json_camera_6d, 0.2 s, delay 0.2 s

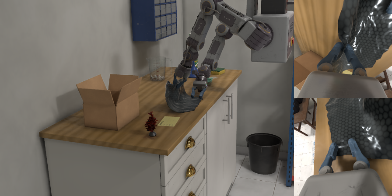R 270 -13 2055, -32 75 -58, -91 -7 40, 27. L 154 -67 1973, -36 82 45, 83 50 -26, 4. Base. Camera 592, -5 -96 -28
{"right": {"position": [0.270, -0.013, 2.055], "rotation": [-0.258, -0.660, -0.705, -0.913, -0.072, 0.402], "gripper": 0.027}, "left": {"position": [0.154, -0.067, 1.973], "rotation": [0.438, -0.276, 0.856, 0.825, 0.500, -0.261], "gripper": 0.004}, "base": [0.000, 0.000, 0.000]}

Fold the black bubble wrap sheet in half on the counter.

{"right": {"position": [0.270, -0.011, 2.055], "rotation": [-0.261, -0.657, -0.707, -0.912, -0.071, 0.403], "gripper": 0.027}, "left": {"position": [0.203, -0.046, 1.954], "rotation": [0.462, -0.272, 0.844, 0.662, 0.739, -0.124], "gripper": 0.000}, "base": [0.000, 0.000, 0.000]}
